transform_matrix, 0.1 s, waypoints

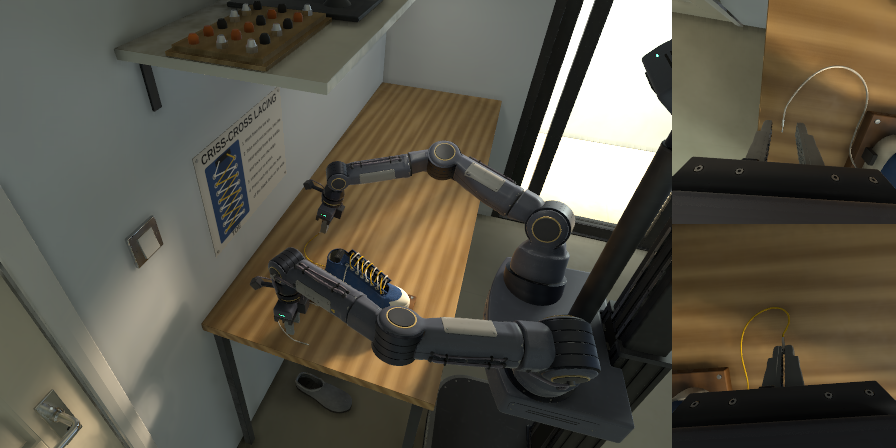R 705 -228 87, 20 0 -98, -7 -100 -1, 2. L 672 158 77, 0 0 -100, -2 -100 0, 30. Base. Camera 363 818 1047, 21 -73 -65, -96 -28 0
right matrix: 0.978 -0.073 0.198 0.705 -0.073 -0.997 -0.003 -0.228 0.198 -0.011 -0.980 0.087; gripper: 0.002
left matrix: 1.000 -0.020 -0.004 0.672 -0.020 -1.000 0.003 0.158 -0.004 -0.003 -1.000 0.077; gripper: 0.030
base: 0.000 0.000 0.000

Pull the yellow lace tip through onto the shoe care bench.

right matrix: 0.966 -0.023 0.256 0.657 -0.030 -0.999 0.022 -0.255 0.255 -0.029 -0.966 0.042; gripper: 0.003
left matrix: 1.000 -0.019 -0.003 0.672 -0.019 -1.000 0.003 0.158 -0.003 -0.003 -1.000 0.078
base: 0.000 0.000 -0.001
